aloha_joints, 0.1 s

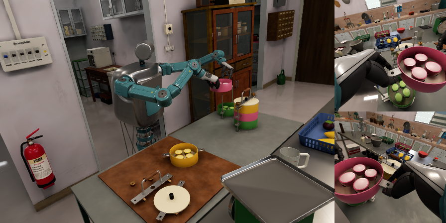R joints 85 -1 -54 83 37 -87 79, 589 106 264, 3 49 -87, 100 -9 -1, 9, tips 15 30 124, 15 62 125, 7 45 63. L joints 88 59 -57 82 96 -67 24, 607 308 265, -5 -50 -86, -100 9 0, 9, tips 16 -30 124, 17 -63 125, 6 -44 63. Torso joints 254. Base. Camera 1061 -1262 714, -50 78 -38, 86 50 -11
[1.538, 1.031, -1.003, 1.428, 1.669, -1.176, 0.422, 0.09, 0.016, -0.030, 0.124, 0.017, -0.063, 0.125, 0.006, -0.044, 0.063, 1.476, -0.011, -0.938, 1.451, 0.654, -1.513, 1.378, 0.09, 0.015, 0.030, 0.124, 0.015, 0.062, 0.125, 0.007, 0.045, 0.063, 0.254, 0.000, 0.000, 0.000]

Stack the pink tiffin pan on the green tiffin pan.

[1.561, 0.987, -0.986, 1.168, 1.728, -1.236, 0.191, 0.00, 0.017, -0.048, 0.118, 0.019, -0.045, 0.119, 0.006, -0.044, 0.063, 1.605, -0.134, -1.089, 1.176, 0.725, -1.337, 1.432, 0.00, 0.017, 0.051, 0.117, 0.019, 0.043, 0.117, 0.007, 0.044, 0.063, 0.254, 0.000, 0.000, 0.000]
